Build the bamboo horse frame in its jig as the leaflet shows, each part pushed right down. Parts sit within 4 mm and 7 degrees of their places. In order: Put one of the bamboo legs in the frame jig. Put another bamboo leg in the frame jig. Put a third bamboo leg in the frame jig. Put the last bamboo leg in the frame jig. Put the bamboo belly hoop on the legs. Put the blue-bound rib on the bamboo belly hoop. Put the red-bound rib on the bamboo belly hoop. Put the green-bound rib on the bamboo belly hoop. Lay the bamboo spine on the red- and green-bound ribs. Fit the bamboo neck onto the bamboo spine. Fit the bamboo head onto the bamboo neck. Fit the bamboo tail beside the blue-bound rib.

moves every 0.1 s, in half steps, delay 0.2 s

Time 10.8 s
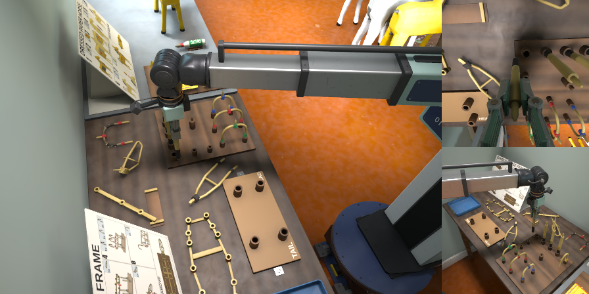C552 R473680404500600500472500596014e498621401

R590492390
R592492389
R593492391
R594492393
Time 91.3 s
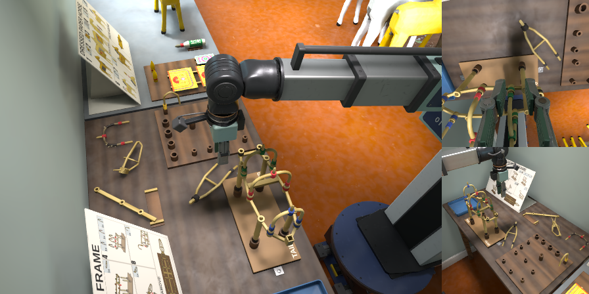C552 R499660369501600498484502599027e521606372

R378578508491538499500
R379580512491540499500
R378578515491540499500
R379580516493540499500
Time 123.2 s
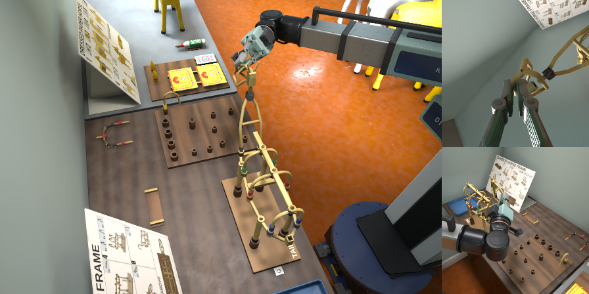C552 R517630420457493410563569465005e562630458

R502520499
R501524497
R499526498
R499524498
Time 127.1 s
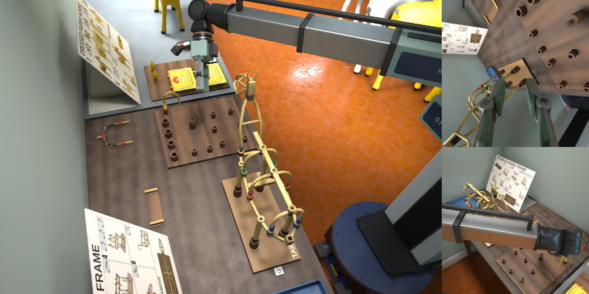C552 R487673446503569428528569567030e505630475

R427534527540472513500
R428532530542472513500
R433528532542472513500
R438526533542474513500
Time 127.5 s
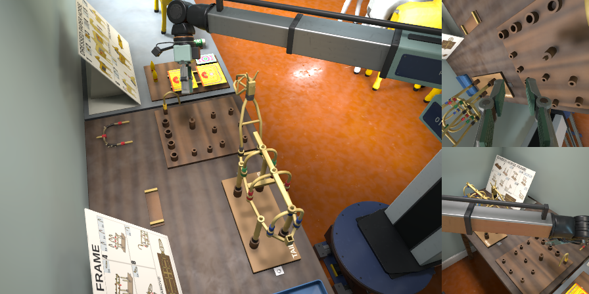C552 R476678450507582443514555582030e495629471

R443524535540474513500
R447524533540474513500
R452524535540472513500
R458522535540472513500
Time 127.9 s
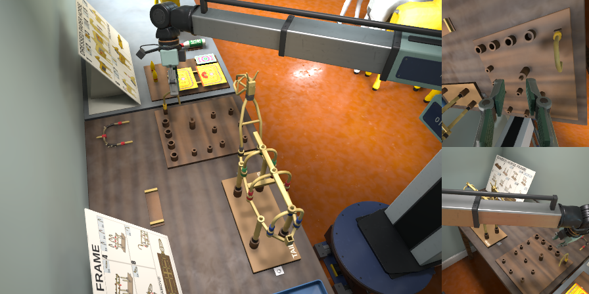C552 R466683455507593465497536593030e485627465

R464522533539474514500
R469520530535478511500
R479520526527482508500
R484518520518488506500
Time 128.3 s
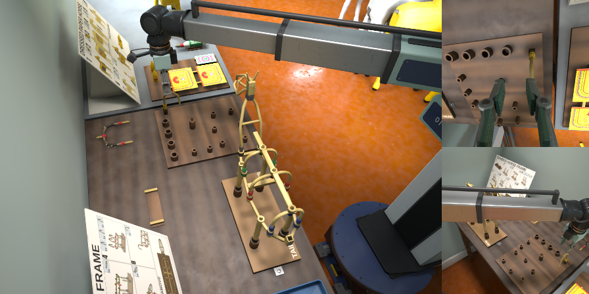C552 R458687461503599489479511597030e479628458

R491514510510494504500
hold
hold
hold
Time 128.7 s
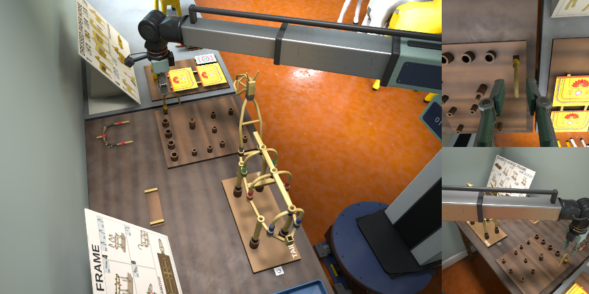C552 R456689464500600500472501596030e479630456

R500508500
R500518500
R502536499500498500500
R502550499501498502500
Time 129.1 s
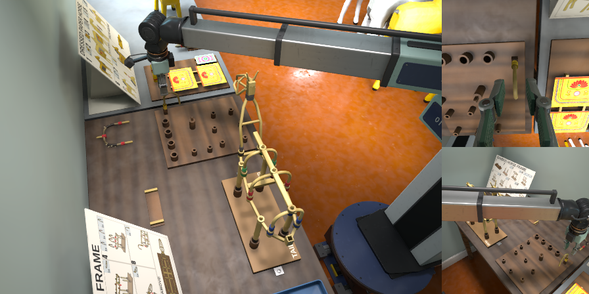C552 R455690464500600500472500596030e479631456

R502554499
R500550500
R500540500
R500530500
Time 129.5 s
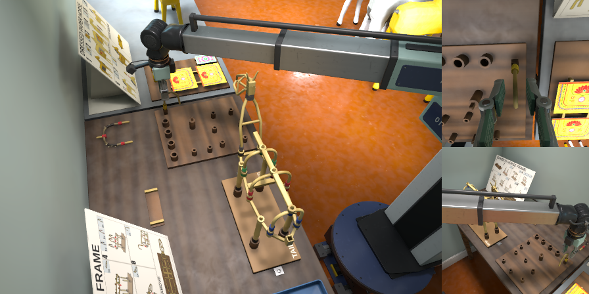C552 R456697464499600500472499596030e479637455

hold
R500508500
hold
R500502500500500500470
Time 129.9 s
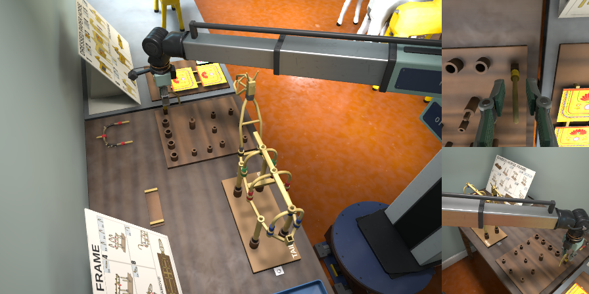C552 R456702464499600501472499596030e480642455

hold
hold
hold
hold
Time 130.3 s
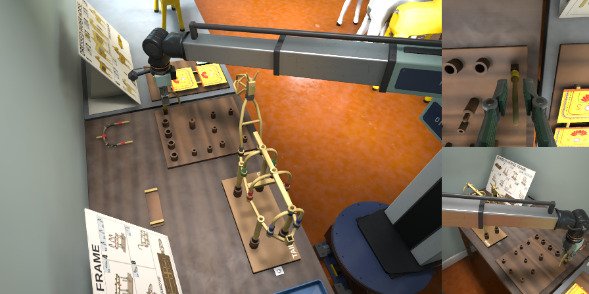C552 R456703464499600501472499596006e480642455

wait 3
R501488502
R500474500
R502452499
R503434497500502500500
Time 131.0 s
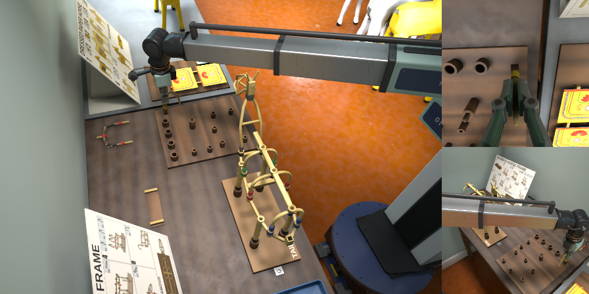C552 R456702464499600500472499596006e480642455

R516416482500510500500
R530406463500520500500
R542400441500530500500
R552402422500538500500
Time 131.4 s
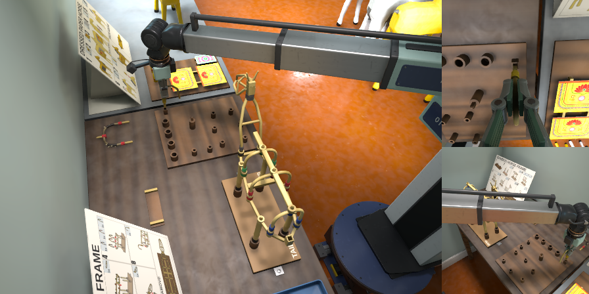C552 R456693464499600500473499596006e480633455

R554410406500542500500
R553418395499542498500
R550426388499540498500
R550434381499538498500
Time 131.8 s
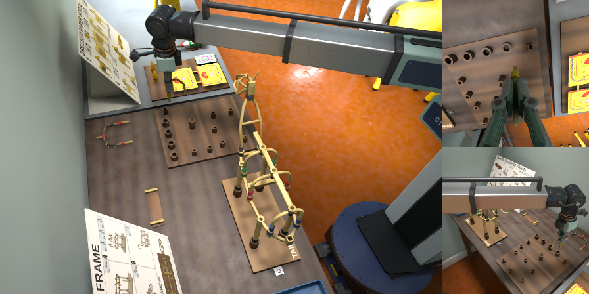C552 R465676450499600501495499600006e491616440

R547440376498536501500
R546446372498536501500
R544450373498534501500
R541452372500532500500
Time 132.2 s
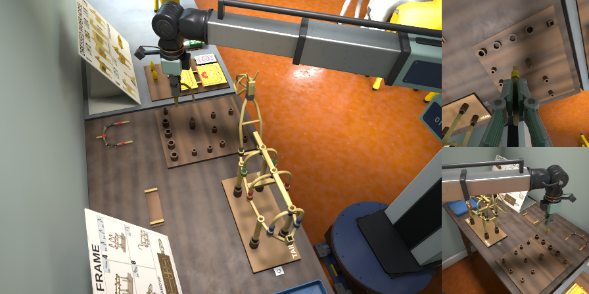C552 R473665431499600501516499599006e499607423

R542456369499532498500
R542460367499532498500
R542462367500532500500
R543464367498530501500
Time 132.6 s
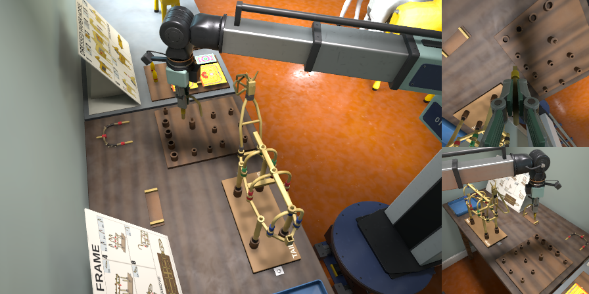C552 R480657410499600501534499594006e506601404

R545466366498530501500
R545466366498530501500
R548468367499532498500
R552468367499532498500
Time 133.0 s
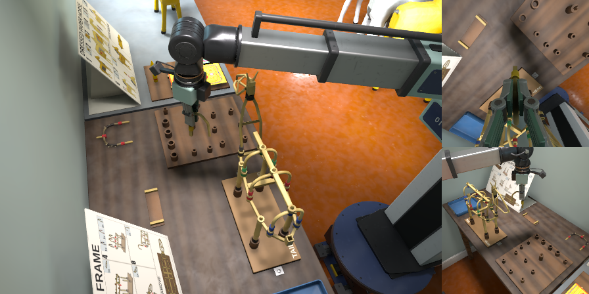C552 R487651388499600501550500587006e514596385

R556470370499532498500
R558470371498534501500
R564472373498534501500
R569472375498536501500
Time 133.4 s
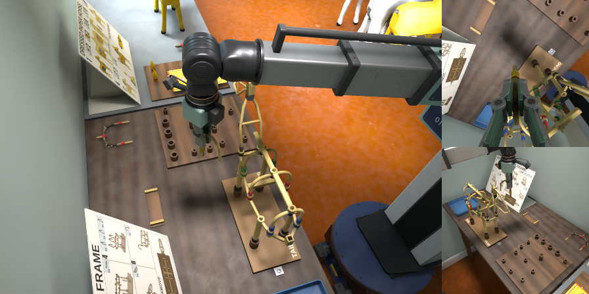C552 R494647370500600501563499578006e519592371

R578474380500536500500
R584474384499538498500
R593476391499540498500
R601482399497542499500
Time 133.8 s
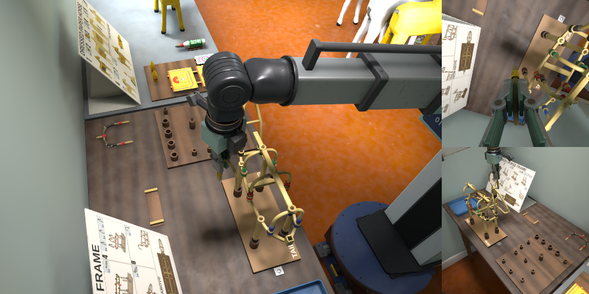C552 R505642349499600501577500564006e530589354

R610490410498544501500
R617502422498542501500
R620524439500534500500
R616548455499524498500
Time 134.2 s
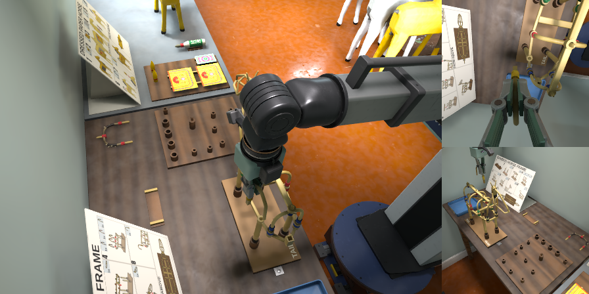C552 R521639332500600501590500544006e545586340

R592572472
R564584486
R535578496
R517558499
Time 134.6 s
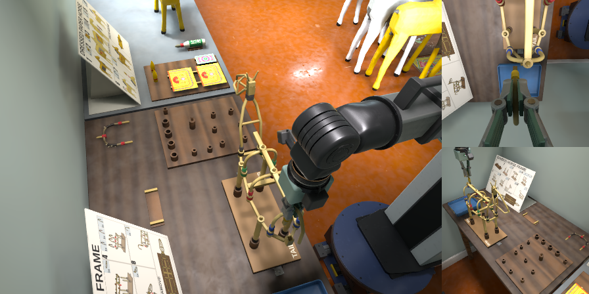C552 R541647324500600501596500529006e565595333

R506534500
hold
hold
hold
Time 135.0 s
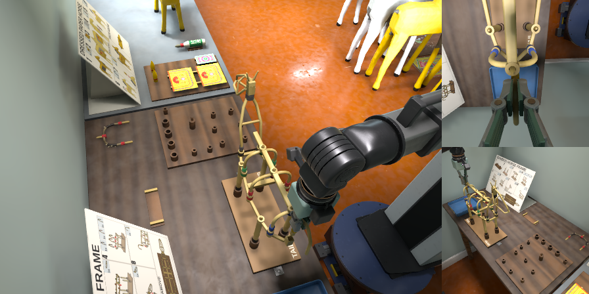C552 R544656323500600500596500529006e567601334

hold
R497506499
R497510497498502501500
R497516497
R497516499
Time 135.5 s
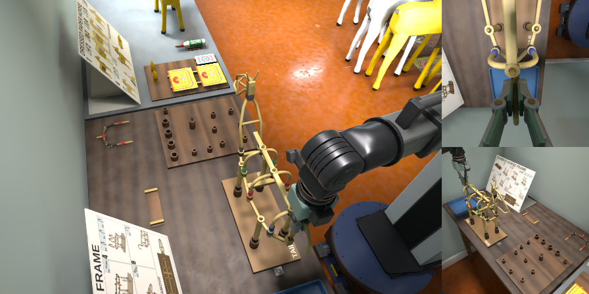C552 R544657323500600500596500529006e567601334

R498518501
R500520500
R500524500
R500526500
